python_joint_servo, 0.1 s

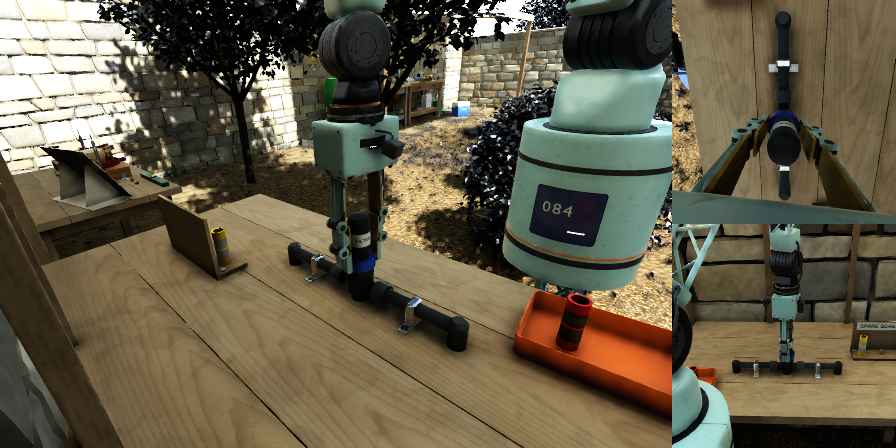R joints 26 42 133 1 5 72, 529 -244 99, 0 0 -100, 99 -15 0, 59. Torso joints 241. Camera 944 116 411, -64 -65 -42, -69 72 -5
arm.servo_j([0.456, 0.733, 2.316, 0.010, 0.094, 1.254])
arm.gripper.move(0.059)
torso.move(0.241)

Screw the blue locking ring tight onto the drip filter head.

arm.servo_j([0.456, 0.735, 2.316, 0.017, 0.092, 1.579])
arm.gripper.move(0.048)
